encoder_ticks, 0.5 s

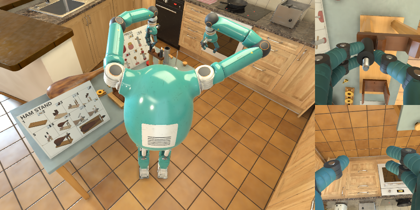R joints 112 97 -67 129 -79 106 -168, 353 -342 1179, 30 -28 -91, 72 70 2, 52, tips 0 -35 145, 12 34 146, -12 34 146. L joints 119 33 -97 59 -61 87 -89, 553 44 1086, 1 1 -100, -72 -69 -1, 12, tips 0 15 145, 12 -13 146, -12 -16 146. Torso joints 481. Base. Camera -689 54 1788, 66 -5 -75, -2 -100 5
3317,3147,1287,3517,1151,3251,136,52,0,-35,145,12,34,146,-12,34,146,3404,2418,947,2722,1352,3039,1039,12,0,15,145,12,-13,146,-12,-16,146,481,0,0,2048

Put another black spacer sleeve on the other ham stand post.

3317,3147,1288,3516,1151,3252,136,52,0,-35,145,12,34,146,-12,34,146,3399,2418,947,2727,1348,3032,1042,0,0,1,139,12,-1,141,-12,-3,141,481,0,0,2048
